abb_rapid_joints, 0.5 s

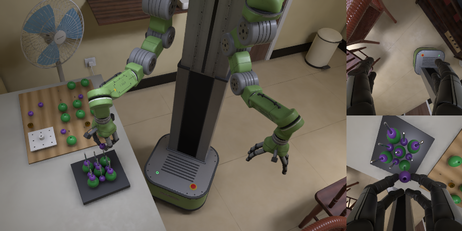R joints 3 -10 76 38 133 131 -126, 524 -222 983, 0 0 -100, -26 -97 0, 20, tips 18 -17 147, 18 20 146, -18 9 143, -18 -8 143. L joints 40 -37 77 72 59 -146 109, 334 411 987, 0 0 -100, 0 -100 0, 126, tips 18 74 147, 18 -74 147, -18 -74 147, -18 74 147. Torso joints 812. Base. Camera 1145 231 1993, -65 -19 -74, -37 93 8
T_ROB_R: MoveAbsJ [3.3,-10.3,76.3,37.9,132.7,130.8,-126.0], vmax, fine, tool0;
T_ROB_R: g_MoveTo 20.4;
T_ROB_R: Set_thumb [18.4,-16.6,147.1];
T_ROB_R: Set_index [18.4,19.8,146.3];
T_ROB_R: Set_middle [-18.4,8.9,143.3];
T_ROB_R: Set_ring [-18.4,-7.8,143.4];
T_ROB_L: MoveAbsJ [40.2,-37.3,77.1,72.2,58.8,-146.4,108.6], vmax, fine, tool0;
T_ROB_L: g_MoveTo 126.1;
T_ROB_L: Set_thumb [18.4,74.0,146.6];
T_ROB_L: Set_index [18.4,-74.1,146.5];
T_ROB_L: Set_middle [-18.4,-74.1,146.5];
T_ROB_L: Set_ring [-18.4,74.1,146.5];
Set_torso [811.8];
Set_base [0.0,0.0,0.0];

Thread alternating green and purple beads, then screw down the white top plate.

T_ROB_R: MoveAbsJ [3.4,-9.8,71.3,39.4,135.9,125.8,-122.8], vmax, fine, tool0;
T_ROB_R: g_MoveTo 5.5;
T_ROB_R: Set_thumb [18.4,-10.0,144.6];
T_ROB_R: Set_index [18.4,10.2,143.4];
T_ROB_R: Set_middle [-18.4,9.1,143.2];
T_ROB_R: Set_ring [-18.4,-8.3,143.9];
Set_base [0.0,0.2,0.0];
